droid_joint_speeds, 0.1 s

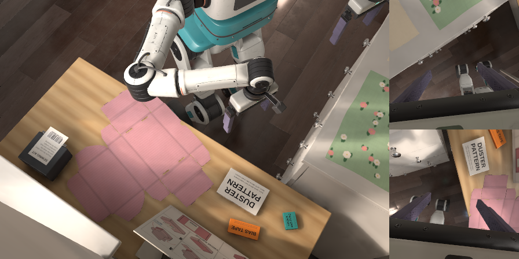R joints 99 52 -82 110 -80 102 -121, 420 -230 222, 0 0 -100, 0 -100 0, 128. L joints 119 49 -92 114 -64 100 -113, 371 200 290, 0 0 -100, 0 -100 0, 128. Torso joints 318. Base. Camera 754 -661 1338, -32 23 -92, 54 84 2

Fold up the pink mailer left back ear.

[0.01, 0.02, 0.01, 0.03, 0.01, 0.00, 0.02, 0.00, 0.02, 0.01, 0.01, 0.03, 0.01, 0.00, 0.02, 0.00, 0.000, 0.195, -0.004, -0.61]
